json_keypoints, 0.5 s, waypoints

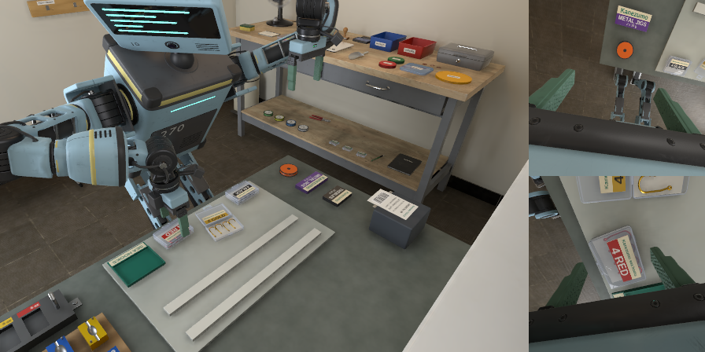R 408 -257 52, 0 4 -100, 100 -5 0, 88. L 429 227 318, 0 0 -100, 0 -100 0, 110. Base. Camera 1045 -602 687, -56 60 -57, 72 69 2
{"right": {"points": [408.2, -261.6, 171.7, 354.6, -253.9, 51.8, 462.4, -259.8, 51.8]}, "left": {"points": [429.4, 227.5, 437.5, 429.5, 162.4, 317.6, 429.5, 292.4, 317.5]}, "base": [0.0, 0.0, 0.000]}

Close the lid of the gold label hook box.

{"right": {"points": [391.3, -214.0, 171.0, 370.6, -153.1, 53.8, 446.2, -243.2, 52.7]}, "left": {"points": [429.4, 227.7, 437.1, 429.4, 162.6, 317.2, 429.3, 292.6, 317.1]}}
